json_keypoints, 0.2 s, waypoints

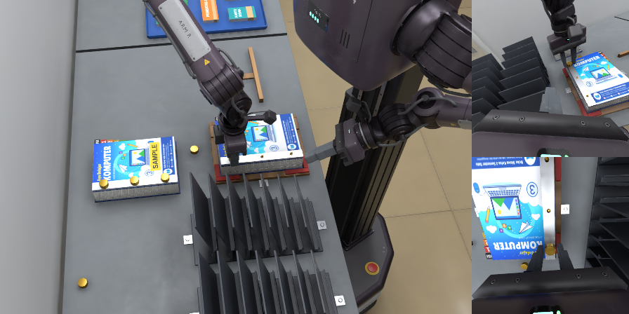R 289 -103 82, 0 0 -100, 43 90 0, 27. L 184 56 172, 75 -43 -51, -63 -69 -35, 0. Base. Camera 774 576 1252, -34 -47 -82, -81 58 0
{"right": {"points": [289.7, -102.9, 201.8, 279.2, -124.1, 81.8, 299.3, -81.9, 81.7]}, "left": {"points": [93.8, 107.3, 233.1, 177.2, 48.8, 168.9, 189.9, 62.6, 176.0]}, "base": [0.0, 0.0, 0.000]}

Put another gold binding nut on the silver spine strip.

{"right": {"points": [289.8, -102.9, 201.8, 285.0, -112.1, 81.8, 293.7, -93.9, 81.8]}, "left": {"points": [93.7, 107.1, 233.1, 177.1, 48.7, 168.9, 189.8, 62.5, 176.0]}}
